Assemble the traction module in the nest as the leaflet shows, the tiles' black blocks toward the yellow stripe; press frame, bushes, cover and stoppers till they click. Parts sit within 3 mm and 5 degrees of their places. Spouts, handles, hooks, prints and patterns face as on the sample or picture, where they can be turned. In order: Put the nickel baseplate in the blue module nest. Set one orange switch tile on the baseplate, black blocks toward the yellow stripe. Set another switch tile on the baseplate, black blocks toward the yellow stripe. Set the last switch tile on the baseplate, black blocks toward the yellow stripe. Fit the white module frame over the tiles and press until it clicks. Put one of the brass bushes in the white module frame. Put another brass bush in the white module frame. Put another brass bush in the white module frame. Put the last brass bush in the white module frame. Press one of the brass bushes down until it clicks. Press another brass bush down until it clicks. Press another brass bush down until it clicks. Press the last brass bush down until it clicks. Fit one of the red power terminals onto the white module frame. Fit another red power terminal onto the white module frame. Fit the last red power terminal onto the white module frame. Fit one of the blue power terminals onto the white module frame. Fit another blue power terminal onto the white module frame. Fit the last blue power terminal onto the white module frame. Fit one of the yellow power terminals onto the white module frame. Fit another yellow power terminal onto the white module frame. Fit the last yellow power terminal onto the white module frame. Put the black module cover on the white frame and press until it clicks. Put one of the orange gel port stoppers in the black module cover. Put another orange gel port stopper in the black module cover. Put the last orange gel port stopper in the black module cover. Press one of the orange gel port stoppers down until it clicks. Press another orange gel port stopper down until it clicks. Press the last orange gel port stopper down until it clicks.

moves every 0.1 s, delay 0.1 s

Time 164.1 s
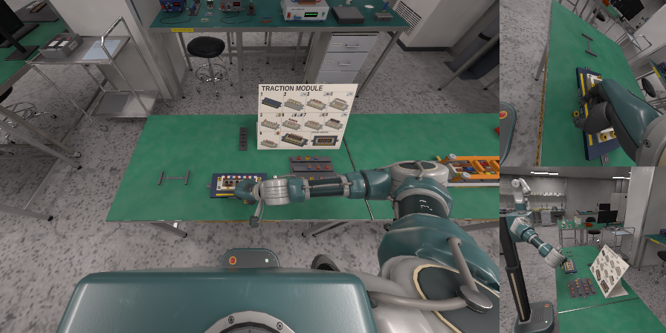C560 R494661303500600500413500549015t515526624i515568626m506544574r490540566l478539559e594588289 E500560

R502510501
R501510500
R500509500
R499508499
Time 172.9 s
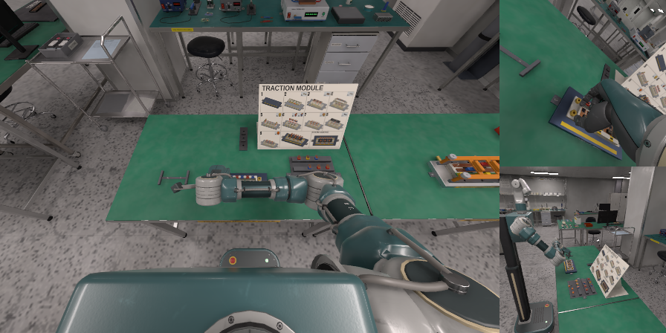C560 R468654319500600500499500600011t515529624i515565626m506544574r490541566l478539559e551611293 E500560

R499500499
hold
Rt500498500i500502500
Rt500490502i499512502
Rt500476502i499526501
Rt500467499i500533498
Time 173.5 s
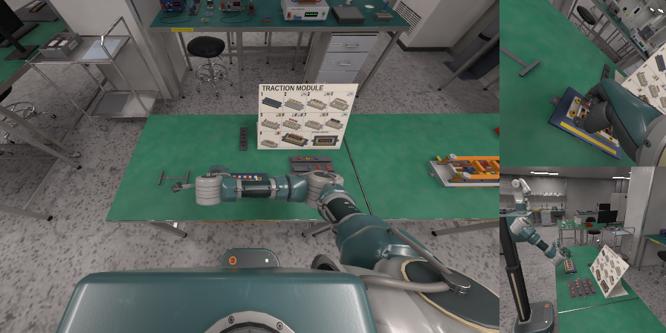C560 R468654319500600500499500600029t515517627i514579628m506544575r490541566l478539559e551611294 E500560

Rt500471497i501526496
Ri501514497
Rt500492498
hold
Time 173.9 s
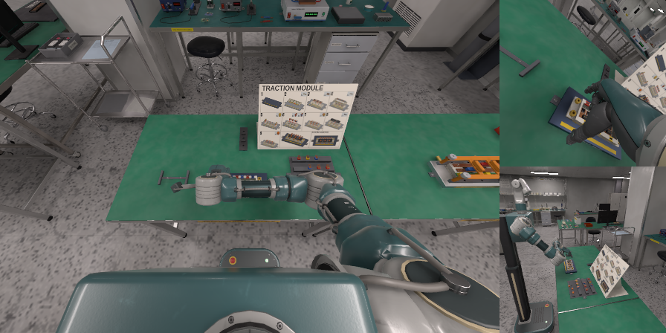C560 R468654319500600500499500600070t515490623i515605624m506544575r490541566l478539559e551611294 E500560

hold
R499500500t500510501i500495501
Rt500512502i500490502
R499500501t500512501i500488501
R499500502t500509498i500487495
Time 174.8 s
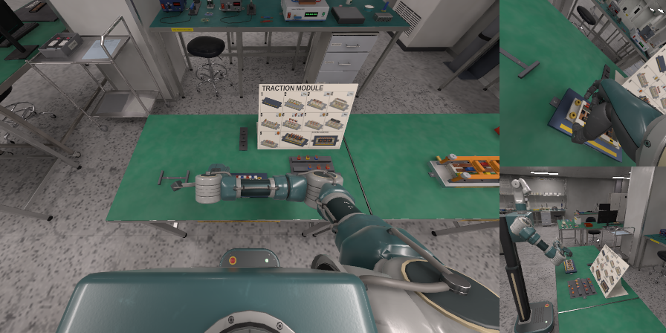C560 R467654320500600500499500600034t516513613i516579611m506544575r490541566l478539559e551610294 E500560

R498501504t499500499i499501501
R498500504t500507498i501495498m500500498r500500499l501500499
R498500504t500502499i500498499m500500499r500500501l500500501
R498500504t501504498i501496498r499500500l500500501
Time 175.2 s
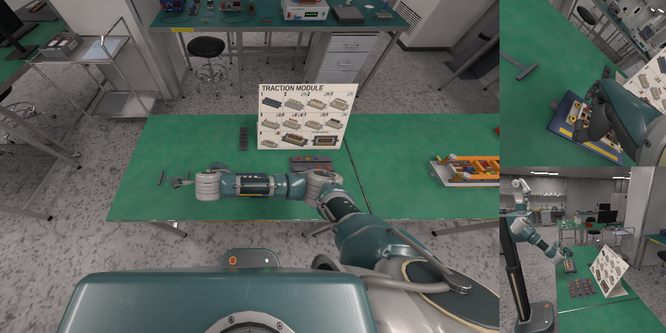C560 R467655322500600500499500600026t516518607i516575607m506544573r490541565l479539559e550610294 E500560

R498501503t500499500i500501501m500500501r500500501
R499501503
R499500502t500499500
R499500502
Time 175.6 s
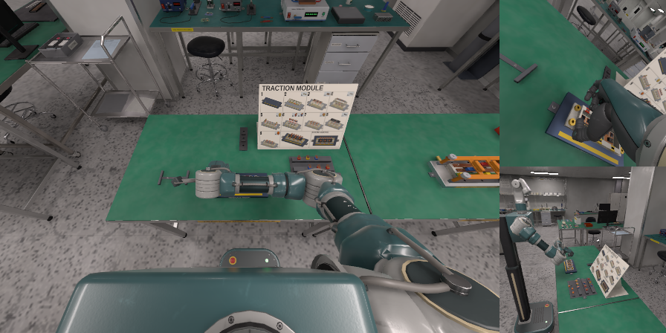C560 R467655324500600500499500600026t516518607i516575608m506544574r490541566l478539560e550610295 E500560

hold
R499500501
R499500500
hold
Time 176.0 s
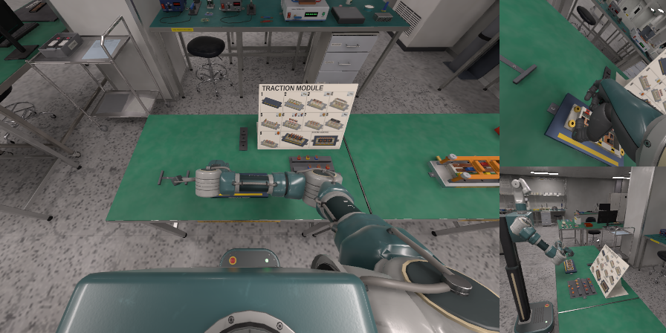C560 R466655325500600500499500600026t516518606i516575608m506544574r490541566l478539560e550610295 E500560

hold
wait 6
R501507500
R502514501
R503518502499501500500
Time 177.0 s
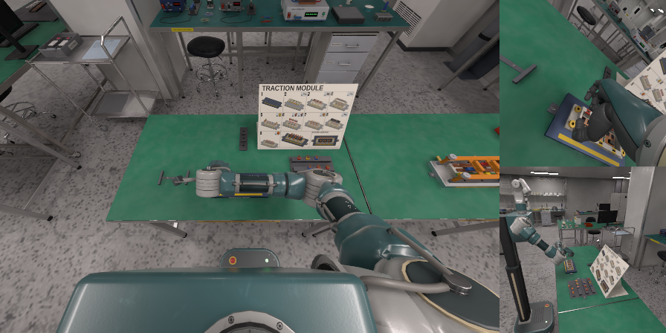C560 R467657325500600500499500600026t516518606i516575608m506544574r490541566l478539560e550610295 E500560

R502518501
R501516500e501502498
R499513499
R499510500
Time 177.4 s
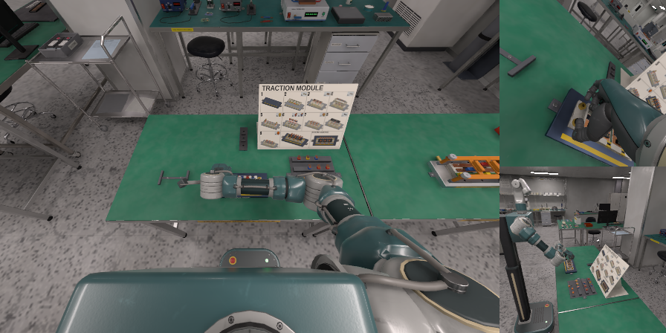C560 R467664326500600499499501600026t515519606i516575608m506544574r490541566l478539560e550611293 E500560

R499513499
R500516500
R501519501
R502520501t504498501
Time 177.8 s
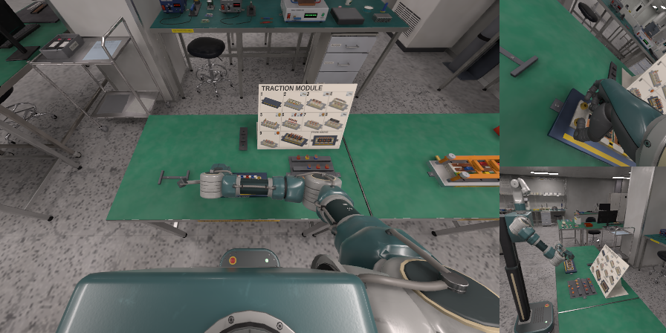C560 R466664327499600499499501600024t513520605i516575608m506544574r490541566l478539560e549612294 E500560

R503519502t505497502
R503513502
R503506502t506496502
R502498502
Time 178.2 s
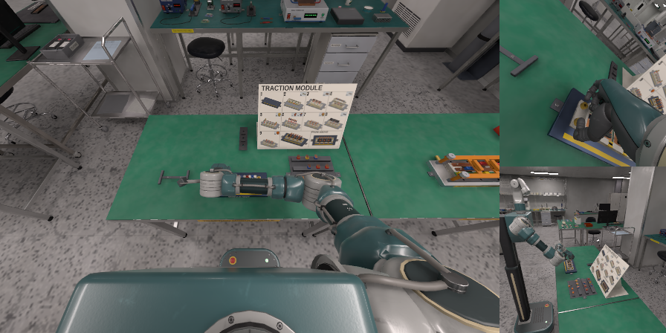C560 R466664326499600498499502600025t515520606i516575608m506544574r490541566l478539560e549612294 E500560

R501491504t505496502
R500489513e501492507
R500492521502500500500t499501500e499489510
R500501521t497502499
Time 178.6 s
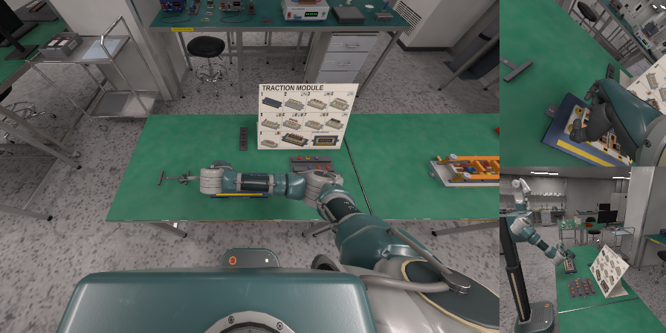C560 R468661329500600499499501600029t520516608i516575608m506544574r490541566l478539560e551610294 E500560

R499508515t497502499
R499510507
R499510501
R499510499
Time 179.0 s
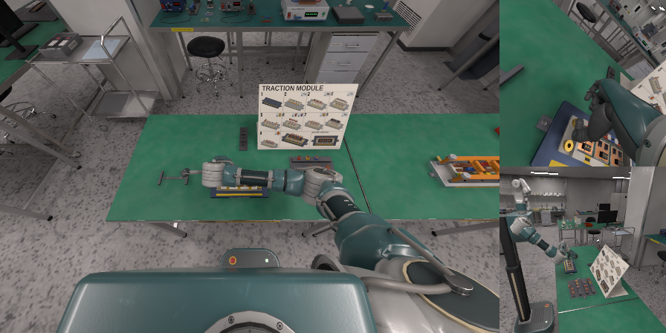C560 R467664335500600500499500600026t516518606i516575608m506544574r490541566l478539560e550609295 E500560

R500513499
R500517499
R501520500
R502520501
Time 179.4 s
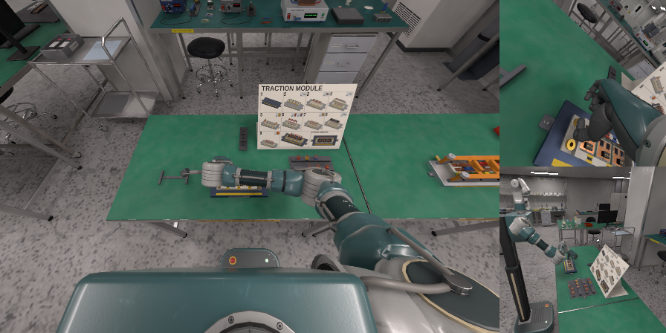C560 R466664336499600499499501600025t514520605i516575608m506544574r490541566l478539560e548610297 E500560

R503519501t504498502
R503515501
R503509501t505497502
R503502501
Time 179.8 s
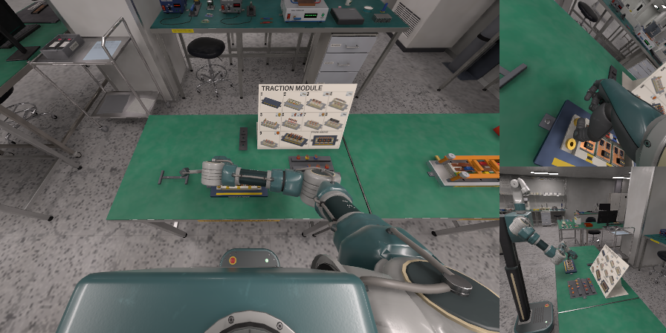C560 R467664336500600498499502600025t515520606i516575608m506544574r490541566l478539560e548610296 E500560

R502496501t504497502
R500491500e503495504
R499487498
R500490497t498501499
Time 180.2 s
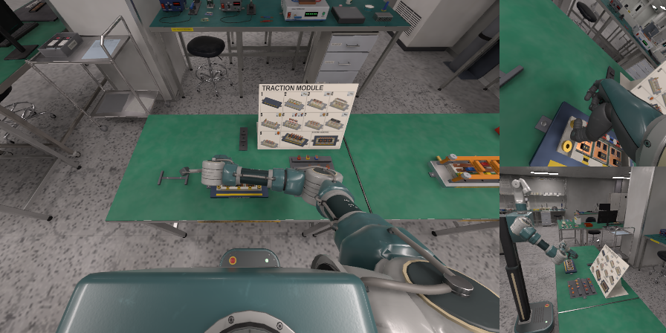C560 R467662335500600499499501600028t519517608i516575608m506544574r490541566l478539560e550609295 E500560

hold
Rt498501499
hold
R499499499
R503494498
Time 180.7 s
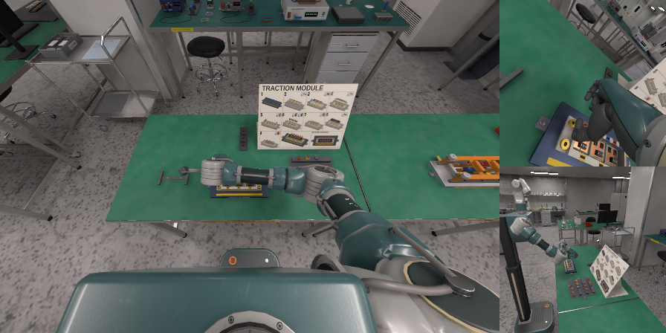C560 R468660335500600500499500600027t517518607i516575608m506544574r490541566l478539560e550608296 E500560

R509489497
R522488494
R534491491
R544496488e544494490
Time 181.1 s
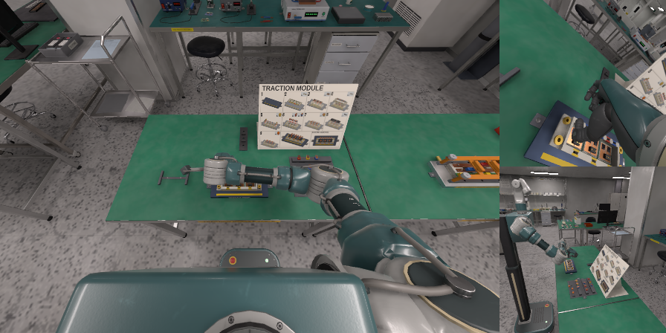C560 R474656333500600500499500600027t517518607i516575608m506544574r490541566l478539560e559607295 E500560

R548499487e549492487
R550501487e550490484
R549501487e549489481
R545503488
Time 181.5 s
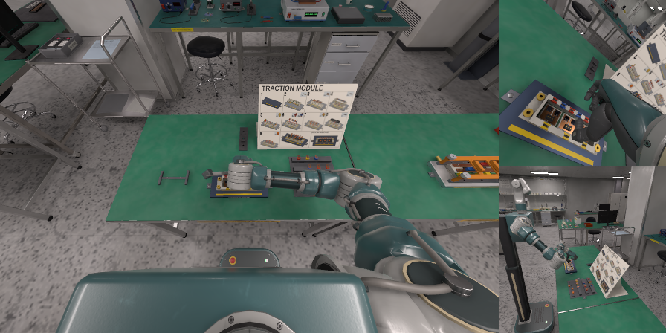C560 R494655329500600500499500600027t517518607i516575608m506544574r490541566l478539560e578603289 E500560

R540506489
R528510492
R515512495
R504509498
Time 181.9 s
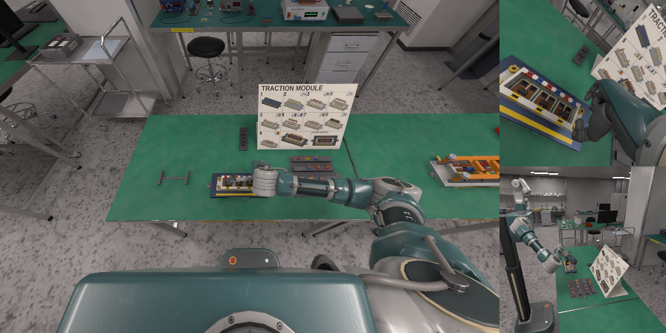C560 R507658326500600500499500600027t517518607i516575608m506544574r490541566l478539560e588601283 E500560

R500504500
hold
hold
hold
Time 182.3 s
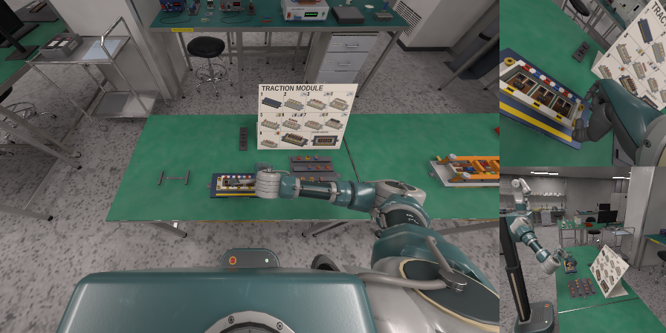C560 R509660325500600500499500600027t517518607i516575608m506544574r490541566l478539560e589601282 E500560

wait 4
R502505500500499500500
R503510501
R503512501
R500511500
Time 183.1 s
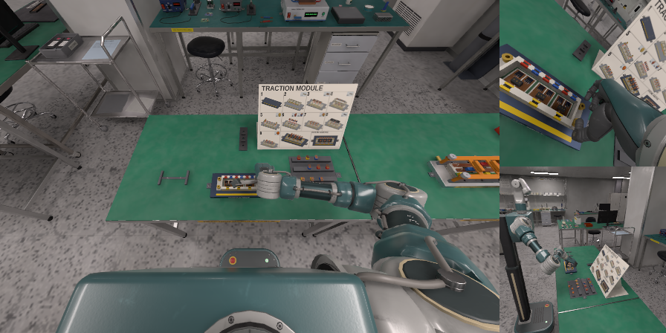C560 R510663326500600500498500600027t517518607i516575608m506544574r490541566l478539560e590601281 E500560

R499510499
R499513499e499502500
R500516500
R501519500
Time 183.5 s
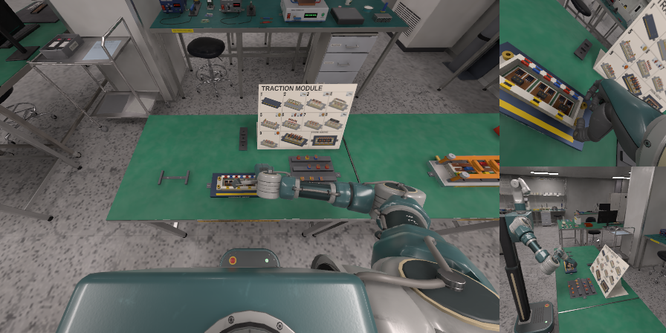C560 R509664327499600500498500600025t514520606i516575608m506544574r490541566l478539560e589601283 E500560

R501520500t503498501
R502519501
R502513501t505497502
R503506501
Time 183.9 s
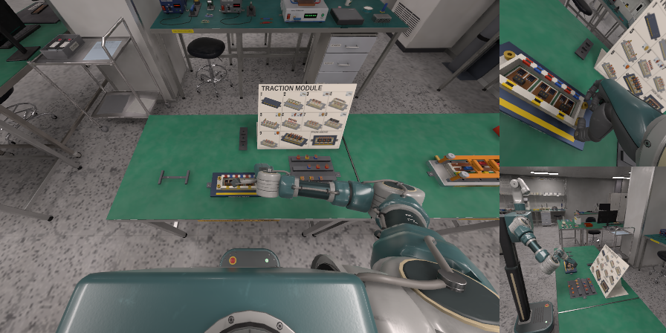C560 R509664327499600498498502600024t513520605i516575608m506544574r490541566l478539560e589601283 E500560

R502498502t505496502
R500491504
R499489513t503498501
R499492521t499501500e498492509
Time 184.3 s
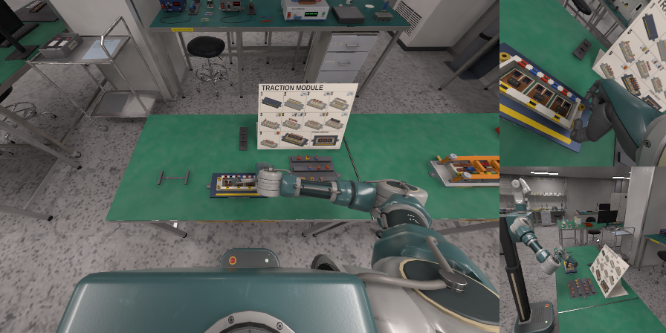C560 R510662327500600499498501600028t519516607i516575608m506544574r490541566l478539560e590601281 E500560

R499501521t498502499e496494509
R499508515t498502499
R499510507t499501500
R500509501t499500500
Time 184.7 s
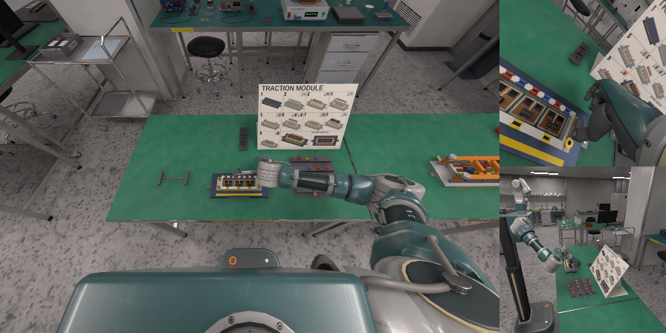C560 R510663335500600499499501600026t517518606i516575608m506544574r490541566l478539560e588599284 E500560

R499510498
R500514498
R500517499
R502520499
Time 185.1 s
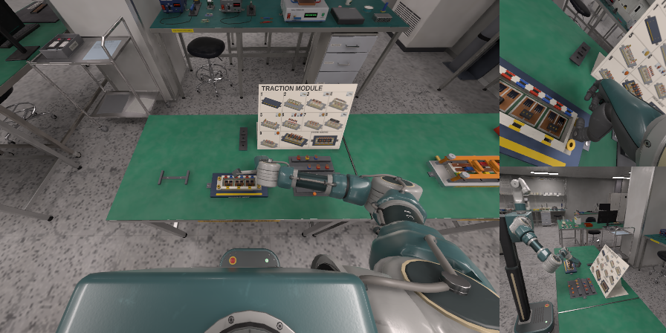C560 R509664336499600500498500600025t515520606i516575608m506544574r490541566l478539560e588600286 E500560

R502520499
Rt503497502
R503515500
R503509500t504496502
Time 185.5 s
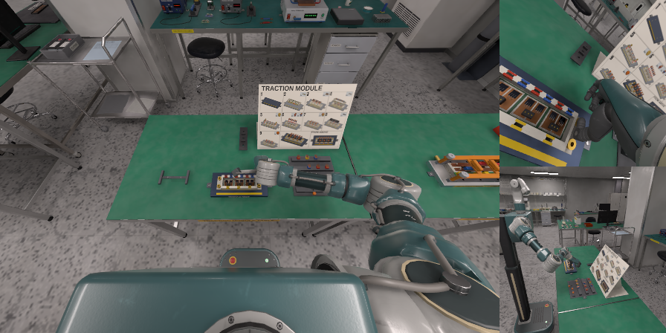C560 R509664336499600498498502600024t515520605i516575608m506544574r490541566l478539560e587600287 E500560

R503502500
R502496499t503496502
R500491498
R499487497
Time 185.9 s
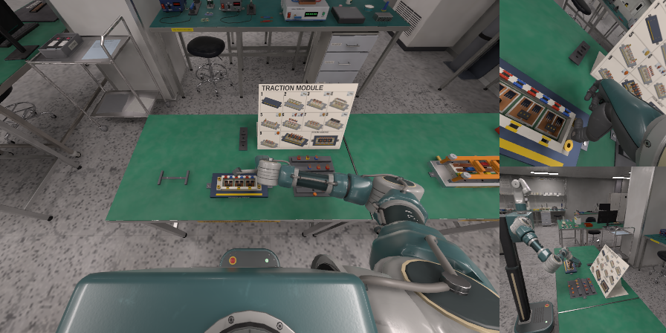C560 R510662335500600499499501600028t518516608i516575608m506544574r490541566l478539560e588600284 E500560

R499489498t499501499
Rt498502499e502495502
Rt498502499
hold
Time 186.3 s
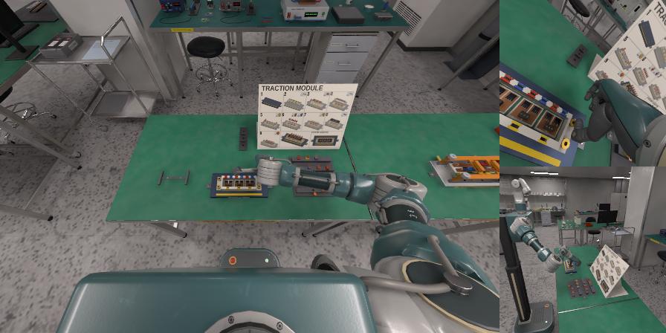C560 R510660335500600500498500600027t517517607i516575608m506544574r490541566l478539560e589599285 E500560

R499499499t500503500i500497500
R501492499500499500500t501508500i501492500
R504485499500497500500t501509500i501494500
R513484501500492500500t500505498i501495498m500500499r500500499l500500499
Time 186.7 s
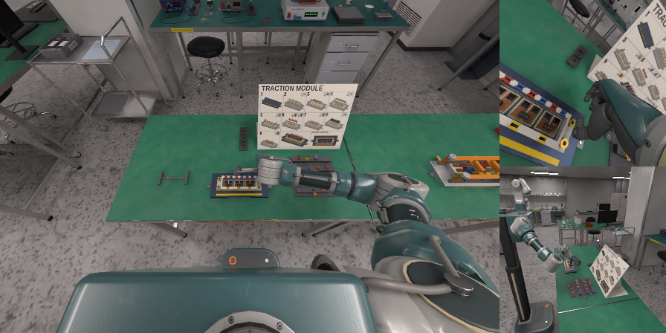C560 R511658335500600500498500600019t517523607i517570608m506544574r490541566l478539560e589598285 E500560

R521487503500487501500t499496500i500498500m500499500r499500500l501500500
R528492503500484501500t500499500i500496500m500500501
R530495503500483502500t500501501i500497501m500500501
R530498503500482502500t501504500
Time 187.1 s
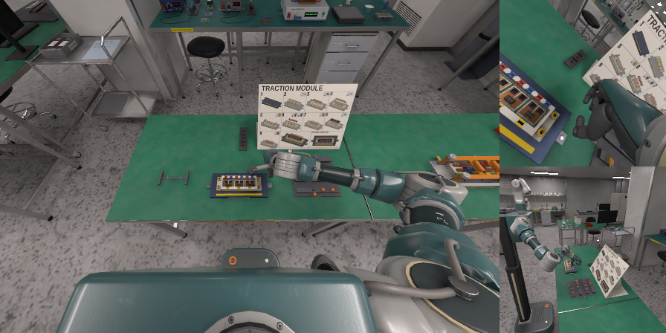C560 R520653336499600500479500598015t517524606i517565607m506543574r490540566l479539560e599590281 E500560

R531499504499481502500t501505500
R532499504499480501500t501505498i501495498m500500499r500500499l500500499
R533499504499480501500t501512495i502488494m500500497r500500497l500500497e519469489
R533500504499480501500t500501500i500499500m499500500r501500500l500499500e515469493
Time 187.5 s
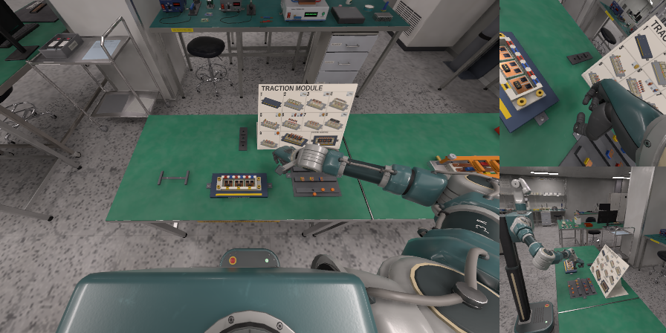C560 R534653338497600497451501587003t518533604i519559605m506543573r490540565l479539559e611576274 E500560

R533500504499481502500i499505502m500500501r500500501l500500501
R531500504500482502500i499507503
R529500504500482501500
R529500504499482500500
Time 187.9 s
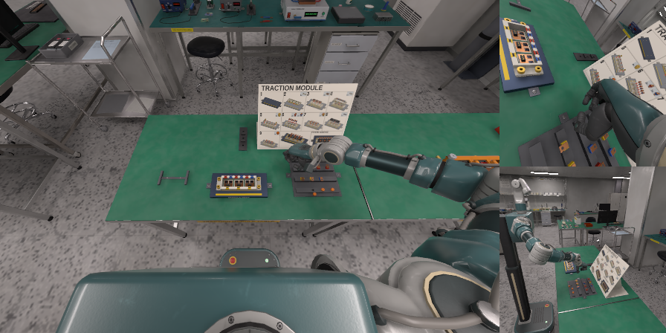C560 R546653340495600496432499574007t518531606i518563607m506543574r490540566l478539559e614568272 E500560

R529499504498482501500
R530499504498481501500
R531499503499480501500
R531500503499479501500
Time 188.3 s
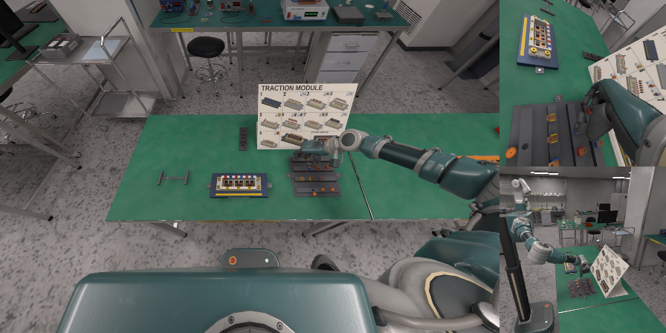C560 R560653343496600493414500551008t518531606i518564607m506543574r490540566l478539560e615567271 E500560

R531500504499480501500
R530500504499480501500
R529500504498481501500
R528502504498482500500
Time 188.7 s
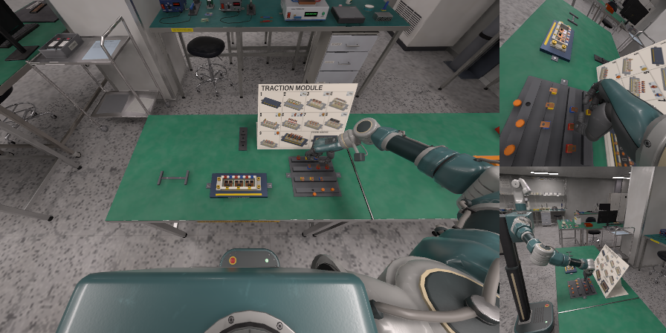C560 R572653344496599490404499529008t518531606i518564607m506543574r490540566l478539560e613570273 E500560

R527504504499483500500e486506521
R525508503499484500500
R523511503499486499500
R515516501499490499500
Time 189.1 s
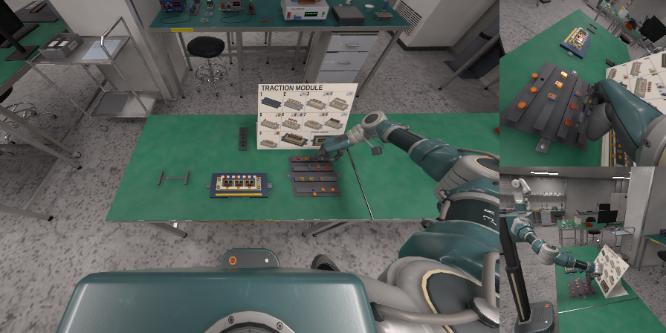C560 R584656346498599487400498504008t518531606i518564607m506543574r490540566l478539560e606574282 E500560

R507519500
R501515498
R499507498
hold
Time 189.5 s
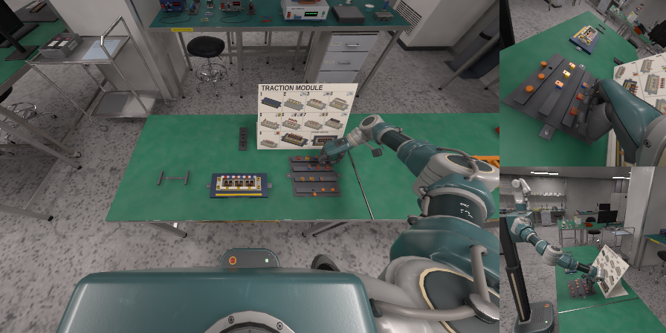C560 R586662346499599487400499499008t518531606i518564607m506543574r490540566l478539560e602577285 E500560

R499499499
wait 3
R499498499
hold
hold
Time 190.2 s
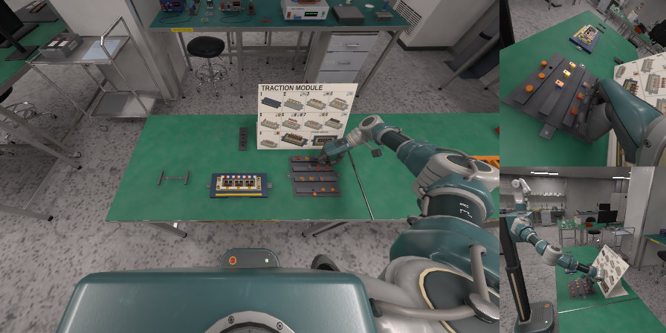C560 R586662346499599487400499500008t518531606i518564607m506543574r490540566l478539560e602577285 E500560

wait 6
R500502493
R501506489
R502509490
R500509495
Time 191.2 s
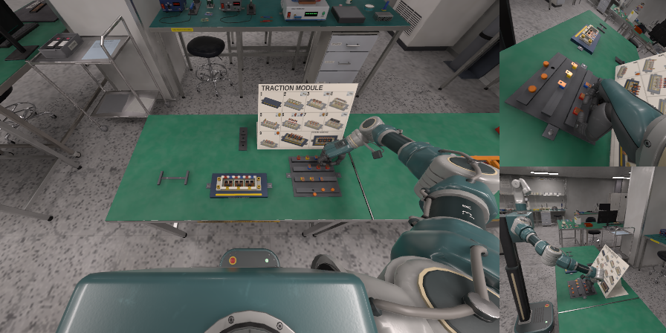C560 R587663344499599487400499500008t518531606i518564607m506543574r490540566l478539560e603578284 E500560

hold
R498502499
hold
hold
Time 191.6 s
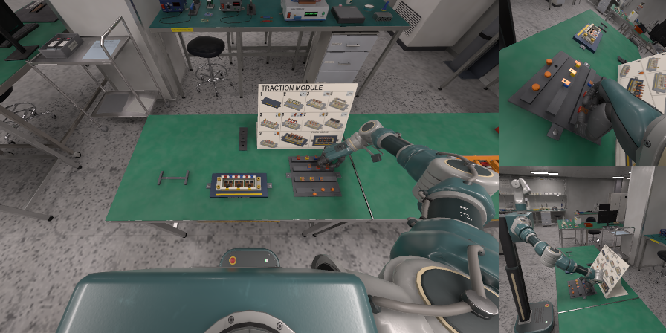C560 R587665343499599487400499500008t518531606i518563607m506543574r490540566l478539560e603579284 E500560

Rt500502501i500498501
Rt500505501i500496501
Rt500504500
Ri500495500
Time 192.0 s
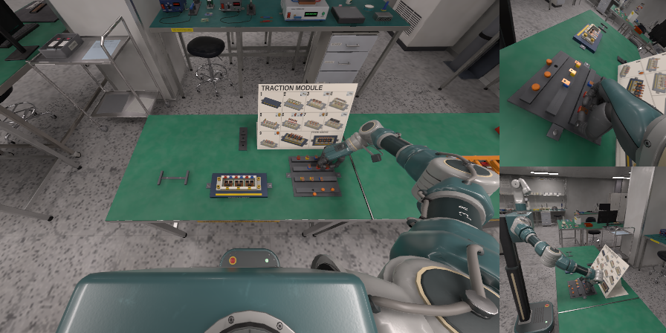C560 R587665343499599487400499500004t518533607i518560608m506543574r490540566l478539560e603579284 E500560

Rt500498500i501495500
Rt500500499i500498499
Rt500502498i500498498m500500497r500500497l501500498
Ri500499498
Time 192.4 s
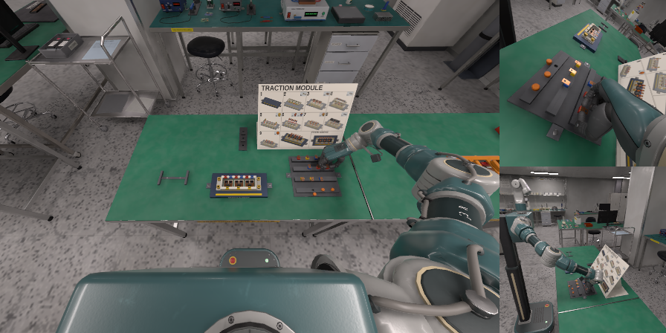C560 R587666343499599487400499500003t518532606i518558608m506543574r490540566l478539559e603579284 E500560

Rt500504499i501497499m500500497r500500497l501500497
Rt500503499m500500497r500500497
Rm500500497l500500498
R499498499i500496498m500500497r500501498l500501498
